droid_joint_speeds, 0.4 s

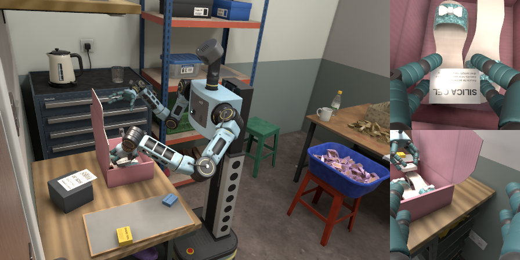R joints 4 17 37 125 -90 86 -140, 456 -278 212, 66 74 -15, 75 -64 16, 112, tips 19 -66 131, 19 66 131, -19 66 131, -19 -66 131. L joints 52 33 -37 90 -97 88 -133, 538 97 108, 7 -62 -78, -99 -13 1, 31, tips 18 25 130, 19 -22 129, -19 -37 131, -19 37 131. Torso joints 713. Base. Camera 769 1182 823, -43 -78 -45, -90 43 9

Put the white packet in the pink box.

[0.00, 0.00, 0.00, -0.01, 0.00, 0.00, 0.00, 0.00, 0.000, 0.000, 0.000, 0.000, 0.000, 0.000, 0.000, 0.000, 0.000, 0.000, 0.000, 0.000, -0.04, -0.01, -0.04, -0.03, -0.03, -0.06, -0.05, 0.72, 0.000, 0.000, 0.000, 0.000, 0.000, 0.000, 0.000, 0.000, 0.000, 0.000, 0.000, 0.000, 0.000, 0.000, 0.000, 0.000]
